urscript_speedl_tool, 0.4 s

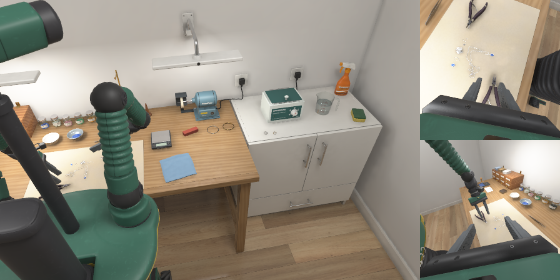R -499 828 936, -83 54 13, 12 -6 99, 78. L -748 1043 931, 37 92 14, 31 2 -95, 45. Base. Camera 1103, -2 66 75, 100 3 0

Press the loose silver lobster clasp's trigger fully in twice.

speedl(in_tool([-0.151, 0.094, 0.061, 0.16, -0.01, -0.05]), a=5) # right
rq_move(138) # right
speedl(in_tool([0.117, -0.132, 0.054, -0.08, -0.53, 0.45]), a=5) # left
rq_move(193) # left
set_base([0.000, 0.000, 0.000])
